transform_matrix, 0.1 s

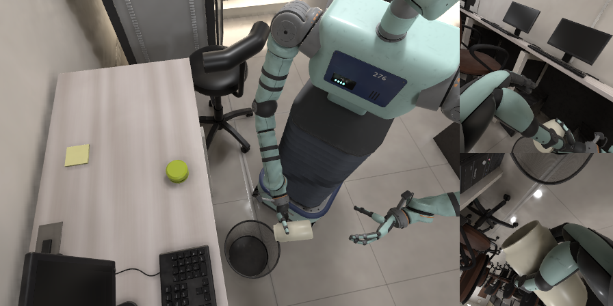R 454 67 582, 70 68 21, 0 30 -95, 53, tips 13 6 104, 17 71 105, 3 72 105. L 344 213 736, 25 -93 -28, -97 -24 -6, 81, tips 13 10 103, 18 -89 104, 3 -90 105. Camera 743 0 1579, -40 -27 -88, -57 82 1
right matrix: 0.713 0.000 0.701 0.454 -0.669 0.299 0.681 0.067 -0.210 -0.954 0.214 0.582; gripper: 0.053; thumb: 0.013 0.006 0.104; index: 0.017 0.071 0.105; middle: 0.003 0.072 0.105
left matrix: 0.010 -0.968 0.250 0.344 -0.291 -0.242 -0.925 0.213 0.957 -0.063 -0.284 0.736; gripper: 0.081; thumb: 0.013 0.010 0.103; index: 0.018 -0.089 0.104; middle: 0.003 -0.090 0.105

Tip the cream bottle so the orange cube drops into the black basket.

right matrix: 0.679 -0.114 0.725 0.456 -0.621 0.437 0.650 0.064 -0.391 -0.892 0.226 0.580; gripper: 0.038; thumb: 0.016 0.039 0.098; index: 0.017 0.048 0.101; middle: 0.003 0.058 0.102
left matrix: 0.011 -0.968 0.250 0.344 -0.291 -0.242 -0.926 0.213 0.957 -0.063 -0.284 0.736; thumb: 0.013 0.011 0.103; middle: 0.003 -0.089 0.105
